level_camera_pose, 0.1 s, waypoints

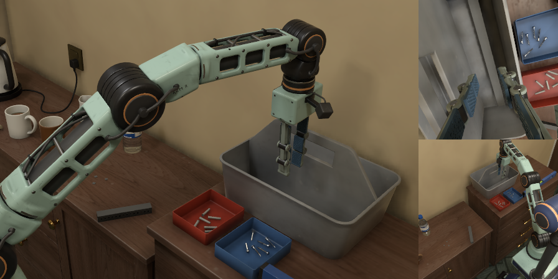R 201 607 958, 4 100 4, -69 6 -72, 36. Camera 922, 2 50 86, 100 -4 0
R550652490504600504431506428036

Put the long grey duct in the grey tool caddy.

R545642487501600500431501428036
